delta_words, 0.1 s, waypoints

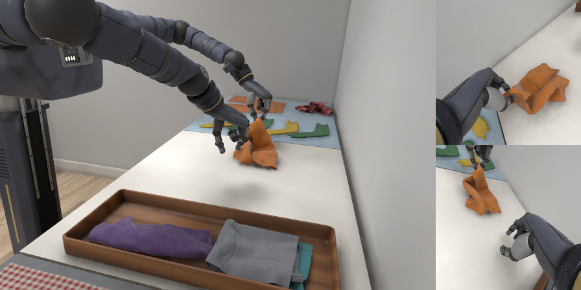R 44 294 794, 4 99 10, 91 -7 40, 17, tips 15 24 124, 15 70 125, 6 44 74, -10 40 66, -21 39 59. L 151 290 1073, 0 99 -13, -91 6 41, 0, tips 17 -39 123, 17 -54 124, 6 -45 62, -10 -43 56, -22 -42 51. Base. Camera 401, 1 34 94, 100 -4 0

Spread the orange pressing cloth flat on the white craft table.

R right 19 down 6 away 26 open 1t500500500i501500500m500500499r500500500l501500501 L tipaway 0 open 1t501487495i502512495m500501501r501501500l500500500 B500500501
